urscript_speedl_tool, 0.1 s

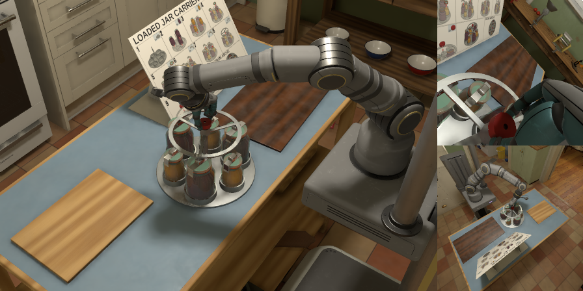R -31 843 972, -1 100 0, 59 1 81, 16, tips 13 19 104, 13 58 105, 5 37 53. Base. Camera 1816, 0 69 73, 100 0 0

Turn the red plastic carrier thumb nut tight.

speedl(in_tool([0.000, 0.000, 0.000, -0.01, 0.00, 0.13]), a=5)
rq_move(253)
set_thumb([0.000, 0.000, 0.000])
set_index([0.000, 0.000, 0.000])
set_middle([0.000, 0.000, 0.000])
set_base([0.000, 0.000, 0.00])
